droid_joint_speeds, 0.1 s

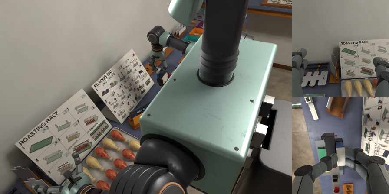R joints 16 44 86 41 -101 -1, 478 -508 263, 3 -5 -100, 100 -4 3, 9, tips 0 -12 143, 12 14 145, -12 14 145. L joints -36 10 139 0 -23 92, 450 240 383, 98 -7 -18, -9 -99 -11, 126, tips 0 75 145, 12 -74 147, -12 -74 147. Torso joints 930. Base. Camera -22 327 1000, 43 -58 -69, -85 -51 -11

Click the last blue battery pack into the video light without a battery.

[-0.02, 0.01, 0.05, 0.01, -0.01, 0.03, 1.00, 0.000, 0.000, 0.000, 0.000, 0.000, 0.000, 0.000, 0.000, 0.000, -0.03, 0.07, 0.01, -0.09, 0.02, 0.15, 0.00, 0.000, 0.000, 0.000, 0.000, 0.000, 0.000, 0.000, 0.000, 0.000, 0.000, 0.000, 0.000, 0.00]
